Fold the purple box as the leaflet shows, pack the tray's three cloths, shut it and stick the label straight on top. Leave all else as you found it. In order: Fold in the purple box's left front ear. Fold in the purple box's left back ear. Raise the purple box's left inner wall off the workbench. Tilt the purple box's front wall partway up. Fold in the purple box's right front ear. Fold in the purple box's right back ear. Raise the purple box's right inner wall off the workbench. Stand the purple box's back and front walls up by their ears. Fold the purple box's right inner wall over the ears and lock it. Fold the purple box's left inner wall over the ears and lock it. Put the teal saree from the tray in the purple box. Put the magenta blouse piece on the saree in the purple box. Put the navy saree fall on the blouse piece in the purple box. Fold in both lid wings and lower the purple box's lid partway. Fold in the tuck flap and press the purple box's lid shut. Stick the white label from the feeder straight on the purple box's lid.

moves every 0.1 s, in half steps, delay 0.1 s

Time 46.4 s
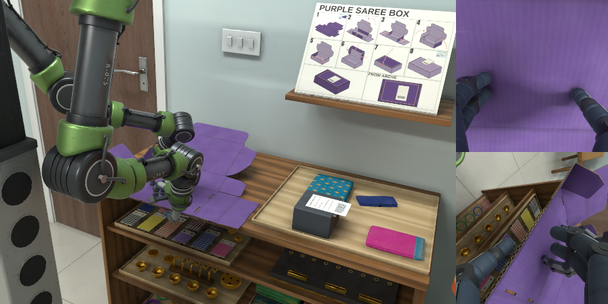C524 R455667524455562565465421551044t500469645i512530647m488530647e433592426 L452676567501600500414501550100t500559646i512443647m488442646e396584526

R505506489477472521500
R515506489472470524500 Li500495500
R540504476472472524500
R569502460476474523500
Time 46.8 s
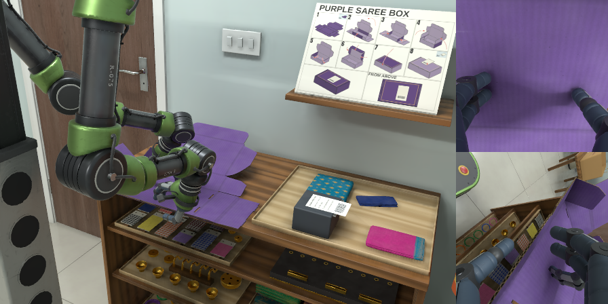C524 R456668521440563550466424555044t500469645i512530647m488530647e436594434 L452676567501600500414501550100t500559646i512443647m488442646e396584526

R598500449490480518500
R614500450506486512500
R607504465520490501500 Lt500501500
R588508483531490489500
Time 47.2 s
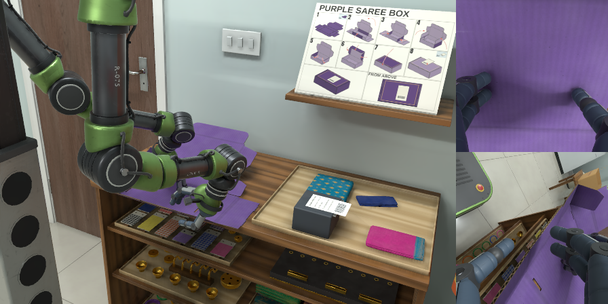C524 R471668514429558541468423555044t500469645i512530647m488530647e441597446 L452676567501600500414501550100t500559646i512443647m488442646e396584525

R559508503536490479500
R537504519535492473500 Li500494500
R524480536523494479500
R517452553513498487500
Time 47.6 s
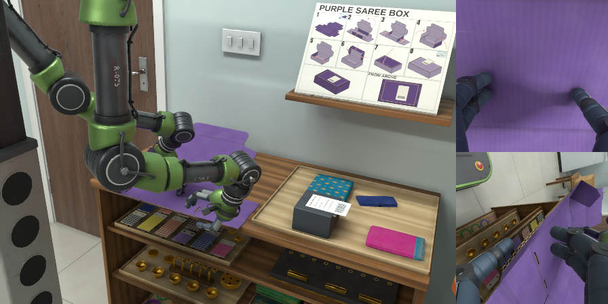C524 R481669514433557548458418538044t500469645i512530647m488530647e443597449 L452676567501600500414501550100t500559645i512443647m488442646e395584525

R501436568
R481434574
R454446574
R433462567
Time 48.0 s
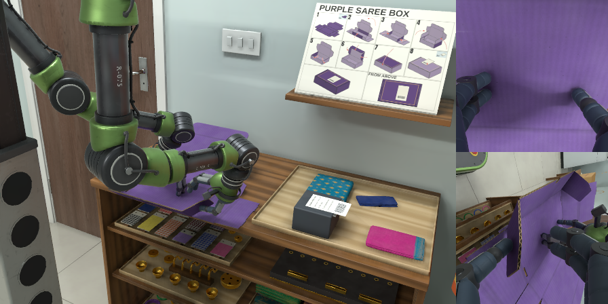C524 R481660524435558549454418535045t500468646i512530647m488530647e444597449 L452676567501600500414501550100t500559645i512443647m488442646e395584525

R414488552 Li500493500
R405510538
R408528518
R421538504t500502500
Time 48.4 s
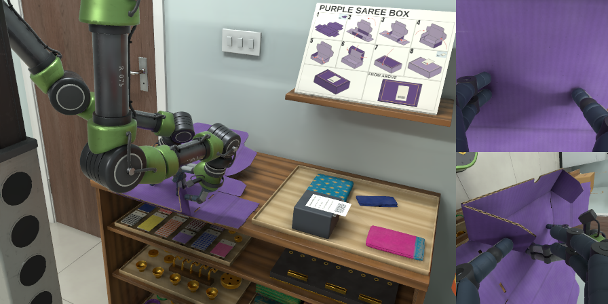C524 R468658533435558549454419535045t500468646i512530647m488530647e443597446 L452676567501600500414501550100t500559645i512443647m488442646e395584526

R446532496
R476516497
R514490501 Li500493499
R550466505
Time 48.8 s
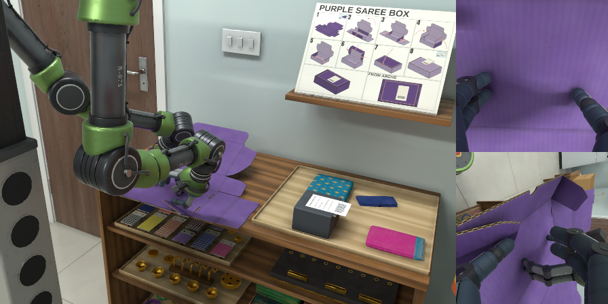C524 R460662533435558549454418535043t500470646i512530647m488530647e441596442 L452676567501600500414501550100t500559645i512442647m488442646e395584526

R575458503t500499500
R588460493
R593476478
R590490467t500499500
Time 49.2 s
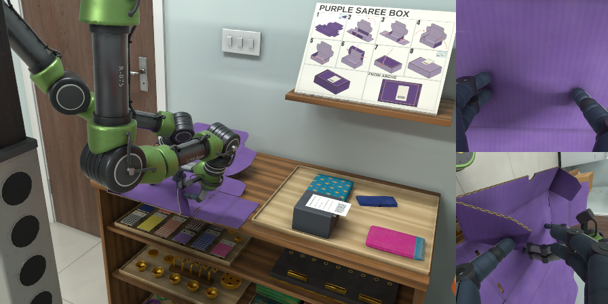C524 R471656533435557550454418535044t500469646i512530647m488530647e443597446 L452676567501600500414501550100t500559645i512442646m488442646e396584525

R564498470 Lt500501500
L493518496
Li500502500
Li500505500m500499501
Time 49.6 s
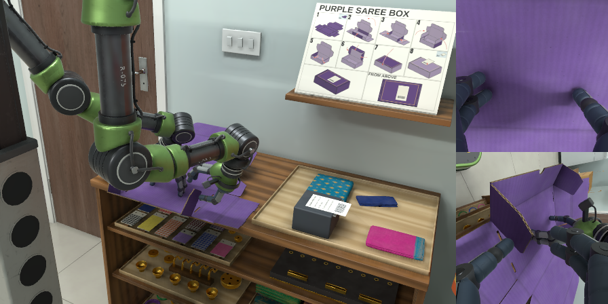C524 R481655528435557550454418534044t500468646i512530647m488530647e445598450 L452676567501600501414501550103t500560645i512436646m488443646e395584525

hold
Li500505501
Li500504501
R514500520 Lt500499500i500504501m500499501
R539500554500500498500 Lm500499501
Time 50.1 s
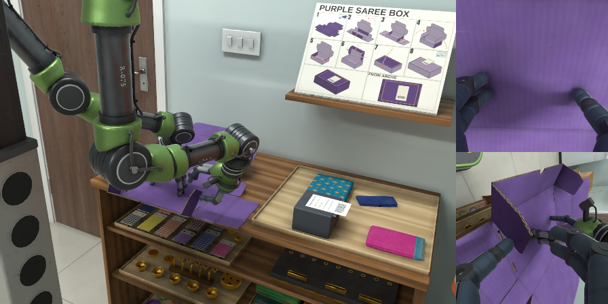C524 R481655528435557550454418535044t500468646i512530647m488530647e445597450 L452676567501600500414501550102t500560645i512440646m488443646e395584525

R562502586503502497500 Lt500499501i500505502m500498502
R576506608505506495500 Li500505501
R578510614508508494500 Li500505501
R577510618508508492500 Li500505501
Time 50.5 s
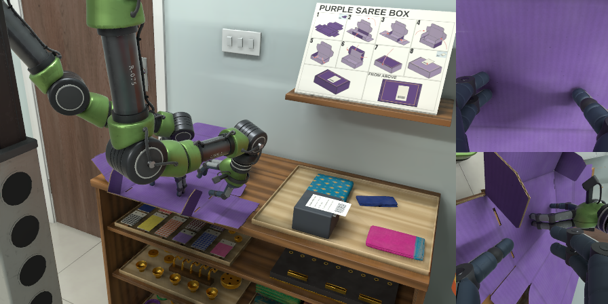C524 R489656539436557551454418534044t500468646i512530647m488530647e454597459 L452676567501600500414501550101t500559645i512441647m488442647e395585525

R575506620508508492500
R573500621506508493500
R570502623503506495500 Lm500498500
R571510621503506495500
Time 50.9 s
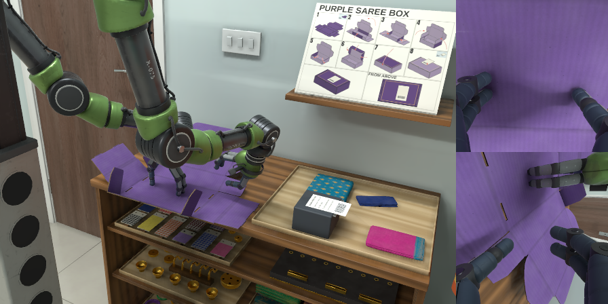C524 R502657558440557556452418532044t500468646i512530647m488530647e468594472 L452676567502600500414501550100t500559646i512443647m488443647e395585525

R567528610504508493500 Lt500499500i500502500
R561550592504510493500 Lm500497500
R538564556498508498500
R501564506490506510500 Lm500497500
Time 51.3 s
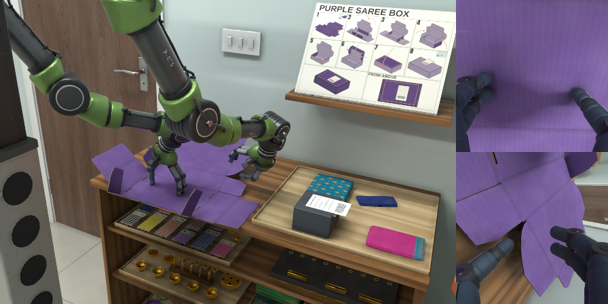C524 R513661576443558559451419532044t500468646i512530647m488530647e482585489 L452676567501600500414501550100t500559645i512443647m488442647e395585525

R473542467484502517500
R464502453 Lt500499501
R461464456 Lm500497500
R452444460 Li500501501
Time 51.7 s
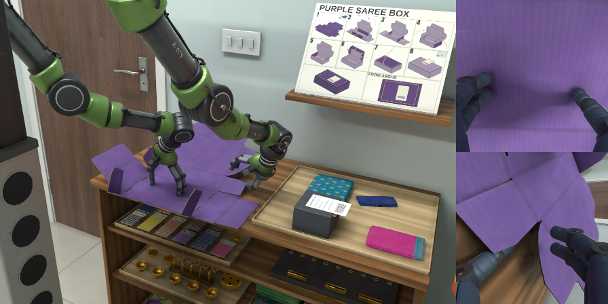C524 R512668575441557557457418538045t500468646i512530647m488530647e487580494 L452676567501600500414501550100t500559645i512443647m488442647e395585525

R439440470
R428446483
R420458500
R416474518t500501500 Li500501500m500497499
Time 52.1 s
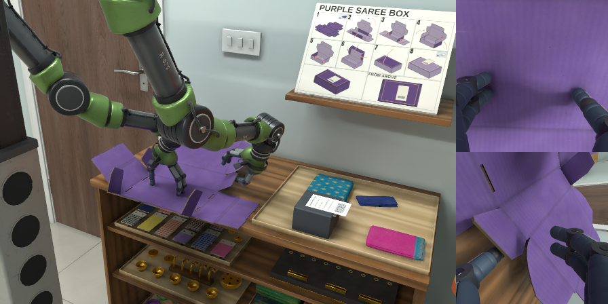C524 R504660570441558556457418539045t500468646i512530647m488530647e475590483 L452676567501600500414501550100t500559646i512443647m488442647e395585525

R417492532
R423510542
R432526546
R445540543 Li500501501m500497500
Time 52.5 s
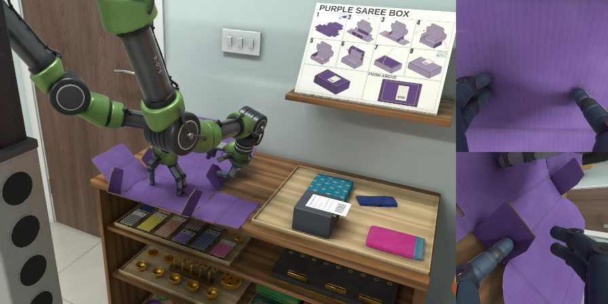C524 R491657574441558556457418539045t500468646i512530647m488530647e468592481 L452676567501600500414500550100t500559646i512442646m488442646e395584525

R459542536t500501500
R476530523
R494508507
R517476481
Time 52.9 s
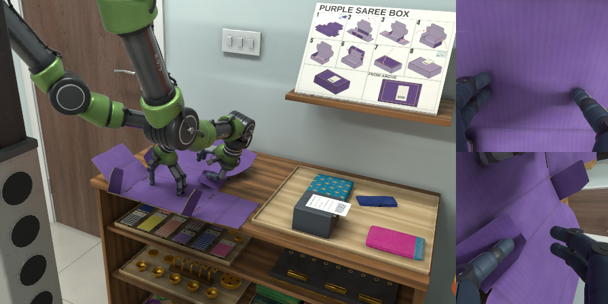C524 R484663580440557556458418539044t500469646i512530647m488530647e468591485 L452676567501600500414500550101t500559646i512442646m488441646e396584525

R538454461 Lm500499500
R555448449
R570458446 Li500500502m500500501
R580476449t500499500
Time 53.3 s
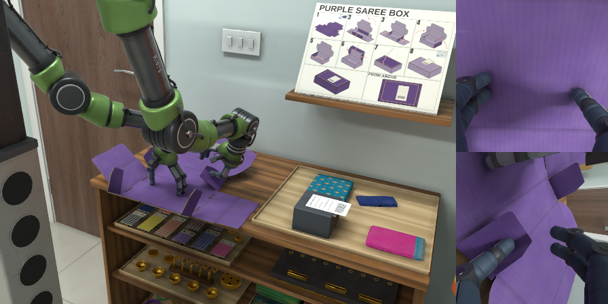C524 R489658575441557556458418539044t500469646i512530647m488530647e468592481 L452676567501600500414500550101t500559646i512442646m488440646e396584525

R575492458 Lt500498500
R553498473 Lm500501500
hold
hold
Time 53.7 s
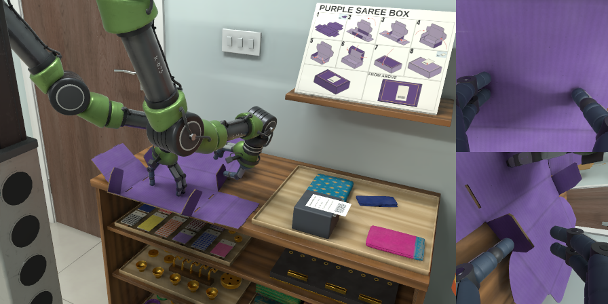C524 R500655568440557556458418539044t500468646i512530647m488530647e471592479 L452676567501600500414501550101t500559645i512442647m488440647e395585525

Lm500501500
Lt500499501
R500500500
R500500498
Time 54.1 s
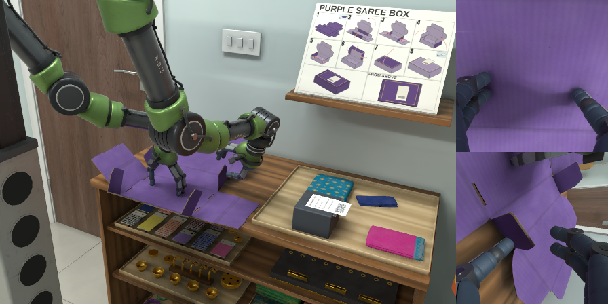C524 R501655567440557556458418539045t500468646i512530647m488530647e472591479 L452676567501600500414501550100t500559645i512442647m488441647e395585525

R498500465499496504500
R495502423502490509500
R495508388501486513500
R495518372499486514500 Li500499501
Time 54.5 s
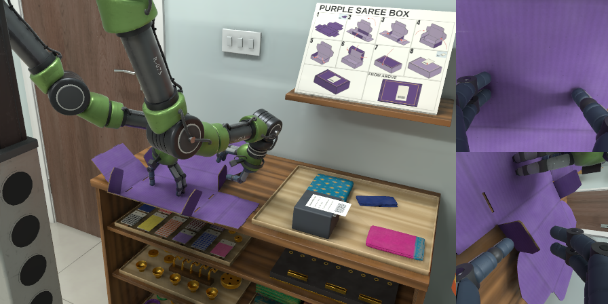C524 R501656561437556555459417537045t500468646i512530647m488530647e471592477 L452676567501600499414501550100t500559645i512442647m488441647e395585525

R493526369497488512500 Li500499500
R494532367498490510500
R492532367498492508500
R490530366497492505500
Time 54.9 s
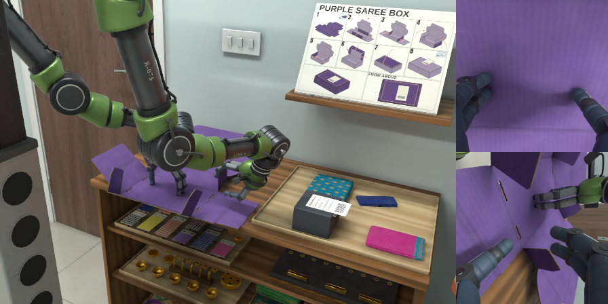C524 R500659539431552550462415535045t500468646i512530647m488530647e466595468 L452676567501600500414501550100t500559645i512442647m488441647e395584525

R488530366 Lm500501500
R487536370496496501500
R496558390500500492500
R510580420504502482500
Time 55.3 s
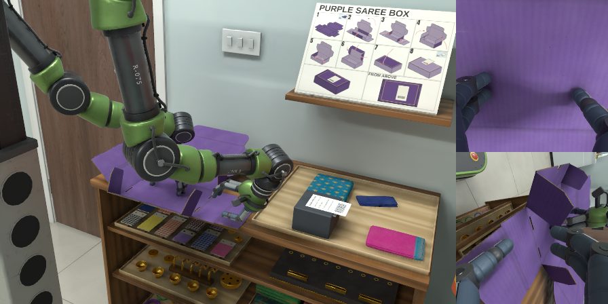C524 R498665518428551548463414535045t500468646i512530647m488530647e460597460 L452676567501600500414501550100t500559645i512442646m488441646e395584525

R513574452506502481500 Li500498501
R510546476
R504520491
Lm500502500
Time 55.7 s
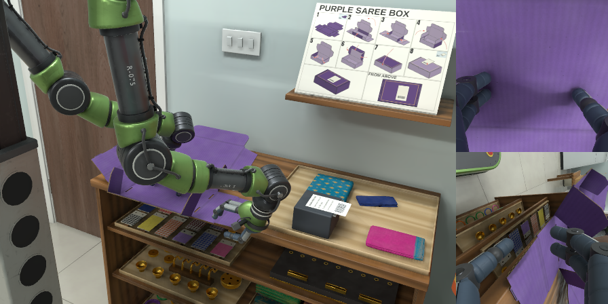C524 R500675510433555550456417533045t500468646i512530647m488530647e456597457 L452676567501600500414501550100t500559645i512442647m488441646e395584525

Lm500501500
hold
R504500511
R516502537500500498500 Li500498500
R524490555
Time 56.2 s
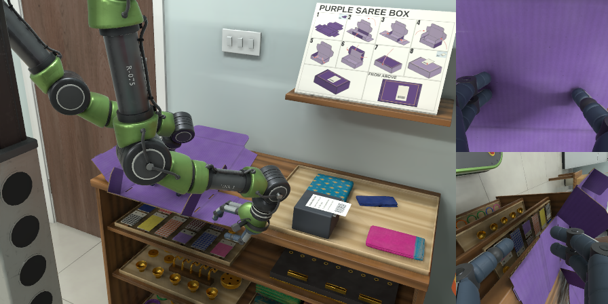C524 R500676510434556550455417533045t500468646i512530647m488530647e456597457 L452676567501600500414501550100t500559646i512442647m488442646e395584525

R522460556
R513428552
R505410550
R495404556 Lm500499501
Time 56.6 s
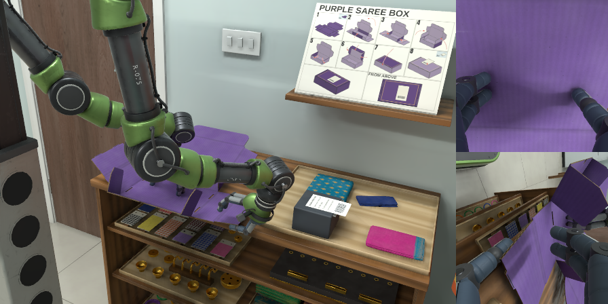C524 R504671518434556550455417533045t500468646i512530647m488530647e460597459 L452676567501600500414501550100t500559646i512442646m488442646e395584525

R488408563
R480412569t500502500
R469418573
R458424575 Lm500499500
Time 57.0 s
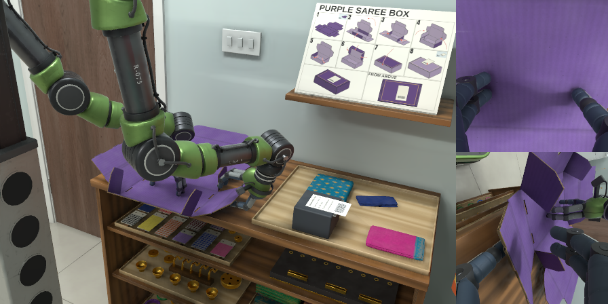C524 R503656527434557550454418534046t500467646i512530647m488530647e460597460 L452676567501600500414501550100t500559646i512442646m488442647e395584525

R448434576t500503499
R436444573
R427456569 Li500497500
R420466562 Li500497501
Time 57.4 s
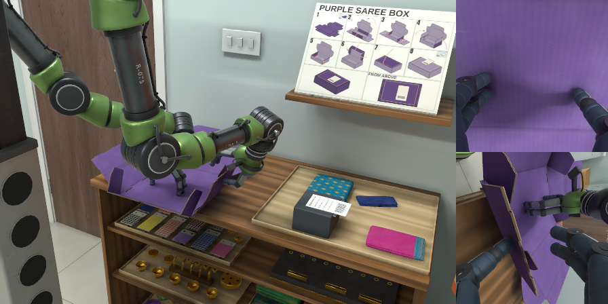C524 R496645539434557550454418534045t500468645i512530647m488530647e459597462 L452676567501600500414501550100t500559646i512442646m488442647e395584525

R418478555
R427488543t500501500
R451494528
R488498509
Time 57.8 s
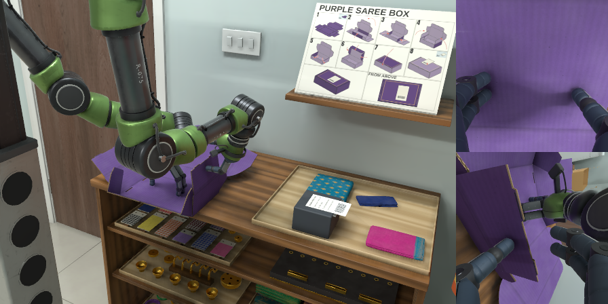C524 R484641549434557550454418534044t500469645i512530647m488530647e456597462 L452676567501600500414501550100t500559646i512442647m488441647e395584525

R537500490 Lm500501500
R577504477
R603510470t500500501
R613518471
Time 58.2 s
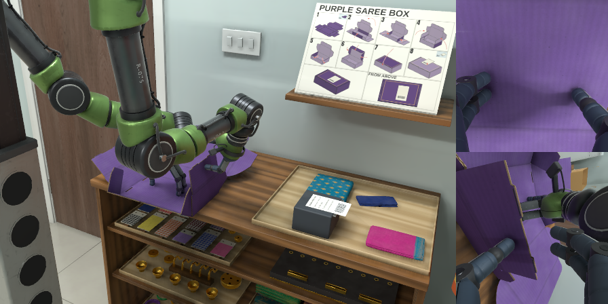C524 R486641549434556550455417533043t500470645i512530647m488530647e457597463 L452676567501600500414501550100t500559646i512442647m488442647e395584525

R615526473t500499501
R612518478
R605492489 Li500497500
R586470499498500498500t500500499
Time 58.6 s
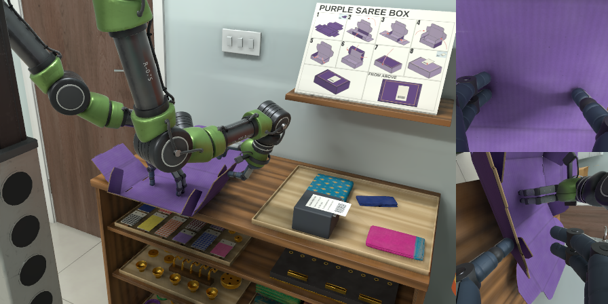C524 R504644544434556550455417533044t500469646i512530647m488530647e467595468 L452676567501600500414501550100t500559646i512442647m488442647e395584525

R557470503
hold
hold
hold
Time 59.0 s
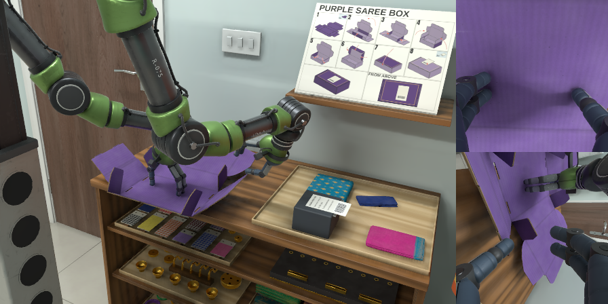C524 R516640544434556550455417533044t500469645i512530647m488530647e474593472 L452676567501600500414501550100t500559646i512442647m488442647e395584525

hold
R495502540502502502500
R490506578501506504500
R483512609503508507500 Lt500499500
